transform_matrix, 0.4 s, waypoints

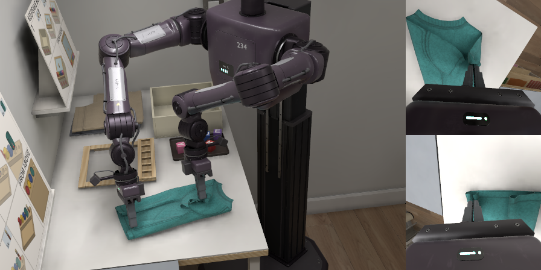R 582 -1 41, 18 30 -94, -37 -86 -34, 2. L 385 85 75, 9 19 -98, 39 90 21, 3. Base. Camera 1279 1072 1096, -58 -63 -52, -71 70 -5
right matrix: 0.911 -0.370 0.183 0.582 -0.410 -0.863 0.295 -0.001 0.049 -0.344 -0.938 0.041; gripper: 0.002
left matrix: -0.916 0.391 0.088 0.385 0.400 0.897 0.186 0.085 -0.006 0.206 -0.979 0.075; gripper: 0.003
base: 0.000 0.000 0.000

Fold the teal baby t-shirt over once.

right matrix: 0.913 -0.350 0.211 0.576 -0.408 -0.816 0.410 -0.014 0.029 -0.460 -0.887 0.041; gripper: 0.004
left matrix: -0.916 0.385 0.110 0.372 0.400 0.881 0.251 0.055 0.000 0.274 -0.962 0.071; gripper: 0.000
